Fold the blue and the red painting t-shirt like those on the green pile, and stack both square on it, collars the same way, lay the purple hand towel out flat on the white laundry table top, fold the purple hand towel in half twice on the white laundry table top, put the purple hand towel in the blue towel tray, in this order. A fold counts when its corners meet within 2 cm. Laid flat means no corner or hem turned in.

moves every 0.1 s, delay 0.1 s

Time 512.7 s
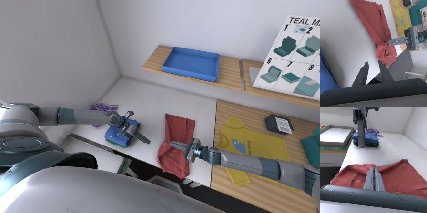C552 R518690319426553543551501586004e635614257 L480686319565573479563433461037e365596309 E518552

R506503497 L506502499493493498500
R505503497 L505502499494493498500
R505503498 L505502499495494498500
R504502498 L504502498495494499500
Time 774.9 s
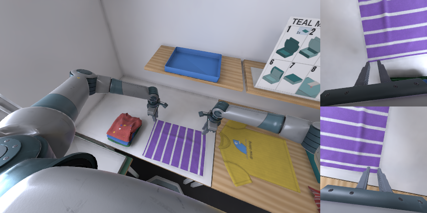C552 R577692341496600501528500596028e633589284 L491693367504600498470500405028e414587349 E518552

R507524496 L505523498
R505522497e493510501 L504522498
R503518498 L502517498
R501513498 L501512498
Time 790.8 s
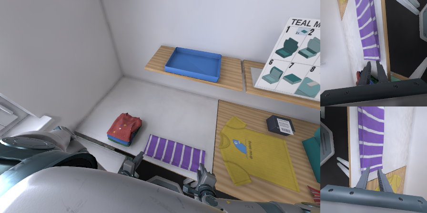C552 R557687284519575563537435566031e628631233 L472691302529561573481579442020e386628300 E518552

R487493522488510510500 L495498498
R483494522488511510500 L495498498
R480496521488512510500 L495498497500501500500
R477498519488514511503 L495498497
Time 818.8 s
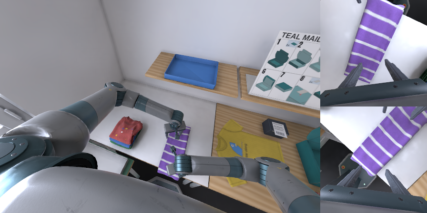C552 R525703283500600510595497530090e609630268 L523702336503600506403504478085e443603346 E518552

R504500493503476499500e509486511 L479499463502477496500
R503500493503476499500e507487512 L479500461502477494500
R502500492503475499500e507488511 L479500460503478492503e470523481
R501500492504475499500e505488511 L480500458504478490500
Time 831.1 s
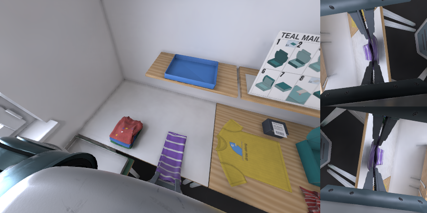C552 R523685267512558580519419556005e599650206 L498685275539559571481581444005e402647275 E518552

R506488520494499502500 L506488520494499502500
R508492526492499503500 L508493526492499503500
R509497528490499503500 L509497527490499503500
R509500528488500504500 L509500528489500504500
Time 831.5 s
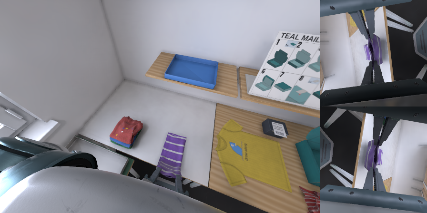C552 R524681272510564576520424561005e600650208 L499681281537564567479576439005e403646279 E518552

R509501528487500504500 L509501528487500504500e508494531
R509501529486500505500 L509501528486500504500e510492534
R509502529486499505500 L509502528485499505500e511491535
R509502529485499505500 L509502528485500505500
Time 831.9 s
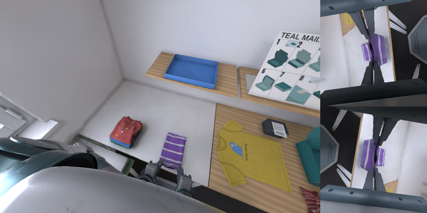C552 R527681282507574566524434571005e602649217 L502681290534574558476566429005e405644289 E518552

R509502528485499505500 L509502527485500505500
R508501527484500505500e509492538 L509502526484500505500
R508501525484500506500e509491538 L508502525484499505500
R507502524484500506500e512487542 L508502524484499506500e513483538
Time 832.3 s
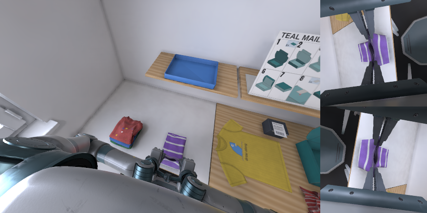C552 R530682292502585553526449582005e605647228 L505682300529585544473551418005e408641299 E518552

R508502523484499505500 L507501523484499506500e512482537
R507501522484499505500 L507501521484500505500e511482534
R507502521484499505500 L507501520484500505500e509484528
R506502518485500505500 L506502518485500504500
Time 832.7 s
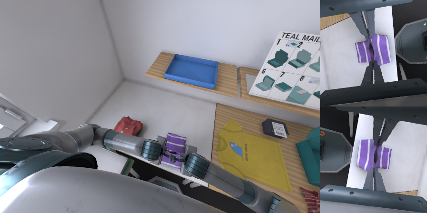C552 R533683300497593536528466590005e608643240 L508683308523593527471533410005e412635311 E518552

R505502517486500505500 L506501517486499504500
R504502515487500505500 L505502515487499504500
R504502514488500504500 L505502514488500504500
R504503513489500504500 L504503512489500504500
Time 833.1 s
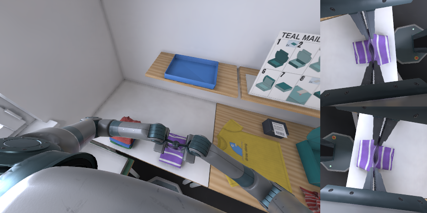C552 R535684306491598520529483594005e609640248 L510684314518598511470517406005e415631318 E518552

R504503512490500503500 L504503511489500503500
R504503510491500503500 L503503510491499503500
R503502508492500503500 L502503508492500502500
R502502507492500503500 L502503507493500502500
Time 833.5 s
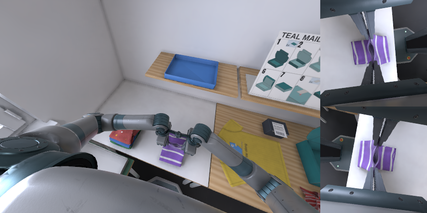C552 R536685310488599508530496595005e609638254 L511685318514599499470503405005e418629321 E518552

R501502506493500502500 L502502506493500502500
R501502505494500502500 L502501505494500502500
R502502504495499502500 L501501504495500502500
R502501504495499501500 L501501503495500502500
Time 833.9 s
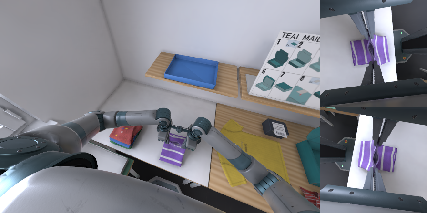C552 R537686313485599499530505595005e608637257 L512686321512599491470495405005e420627323 E518552

R501500503496500501500 L501501503496499501500
R501500502497500501500
L500500501499500500500
hold
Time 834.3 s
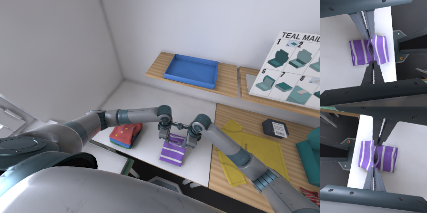C552 R537687314483598494529510595005e607636259 L512687322510599486471490405005e421627324 E518552

L500499499
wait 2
R500499499
Re500503503 Le502502503
Re500507505 L500498499e502506505
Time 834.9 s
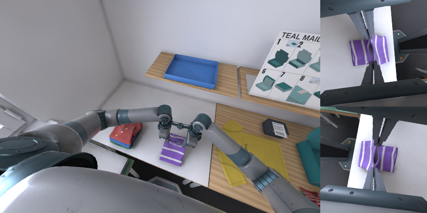C552 R537687314483598494529511595005e608636259 L512687322510599486470490405005e421627324 E518552

Re501512507 Le502510506
R500498499e501514508 Le503513507
Re501516510 L500499499499500501500e503515508
Re500517510 Le504516508
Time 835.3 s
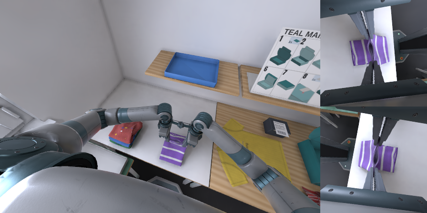C552 R537683314483598494529511595005e608635261 L512683322510599486470490405005e421626326 E518552

R499499499e500517510 Le504516508
Re500516510 L500499499e503514508
R499500499e500513509 Le502511507
R500500499e500509507
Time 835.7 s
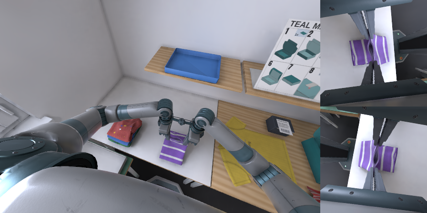C552 R537675314483598494529511595005e608634263 L512675322510599486470489405005e422623328 E518552

Re499505504
hold
hold
hold
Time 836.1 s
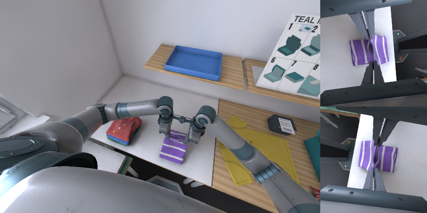C552 R537672314483598494529511595005e608633265 L512672322509599486470489405005e423622330 E518552

R500500500499500500500e502496504 L500501500499500500500
R501501502497500500500e504493508 L501502502498500500500
R502501504496500501500e506490511 L501502503496500501500
R502502505495500502500e507489511 L501502504496500501500
R502503506495500502500e506488512 L501503505495499501500
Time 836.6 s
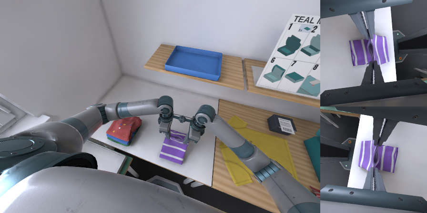C552 R537672315483598492529513595005e609631267 L512673323509598484470487405005e423622330 E518552

R502504506494500502500e505488513 L502504507494499502500
R502505507493500502500e503488515 L502505508493499502500
R503507509492500503500e502487516 L503507510492499502500
R504508511490499503500e502484519 L503509511490499503500
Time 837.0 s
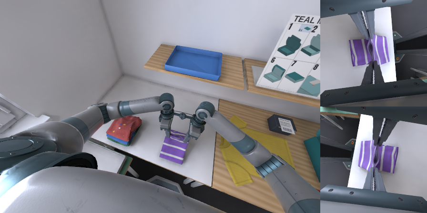C552 R538674317481597485528520594005e611627271 L513674325508597477471480406005e425621331 E518552

R504510513489499503500e501482521 L504510512489499503500
R505511514488499503500e496485521 L504512513489499503500
R505513515488500504500 L504513514489499503500
R505514514488500504500 L504515514488499503500
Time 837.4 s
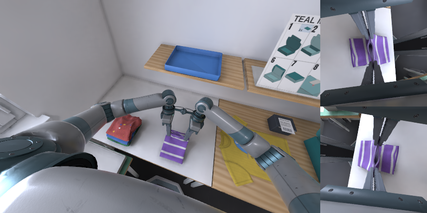C552 R539677322478594473526532591005e611622277 L514677329505594465473468409005e429621332 E518552

R505516514488500504500 L504515514488499503500
R505517514488499503500 L505517514488499503500
R505518514489499503500 L505517514489500503500
R504518514490499502500 L504518512490500503500
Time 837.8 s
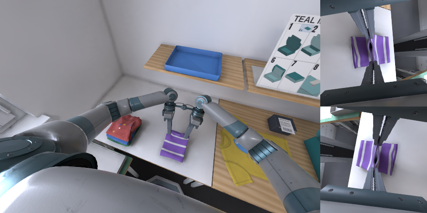C552 R541683327474587459524547585005e605621283 L516683334502588452476454415005e436621333 E518552

R504517512491500502500 L503517511491500503500
R503516510492500502500 L503516509493499503500
R503514508494500502500 L503515508494499502500
R503513507495499501500 L502513507495499502500
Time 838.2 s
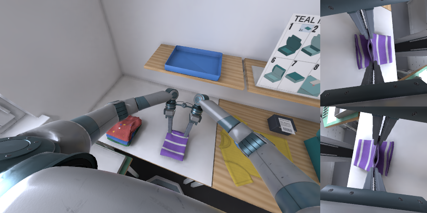C552 R542689331471581449522557579005e597619289 L517689338499581442477443421005e445621334 E518552

R502512506496499501500 L502512506496500501500
R502511505 L501510505497500501500
R501509503497500500500 L501509503498500501500
R501505502
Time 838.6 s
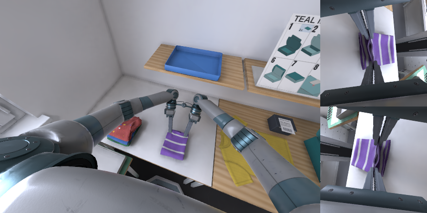C552 R543694334470578444520562576005e590618293 L518694341498578437479439424005e452620334 E518552

R500502500499500500500
hold
hold
hold
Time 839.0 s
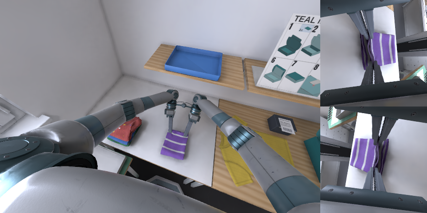C552 R543695335470577443520563575005e587617295 L518695341498577437479438424005e454620334 E518552

L500499499
R500499500 L500499500499499501500
R501498500500499500500
R501498501500499500510 L500499500499499501510
R501498501500498500503 L500499500500499500503
